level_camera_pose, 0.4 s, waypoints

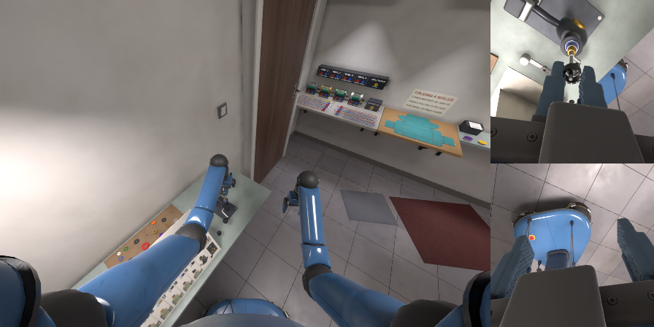R 234 728 392, 0 100 0, 100 0 -2, 94. L -113 751 507, 0 100 0, 98 0 -18, 20. Base. Camera 962, 0 72 69, 100 0 0
R559682348500600500600500498094 L472688377500600500598500482020 B500500500

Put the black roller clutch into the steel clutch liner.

R558682348 L472698377500600501598500482012
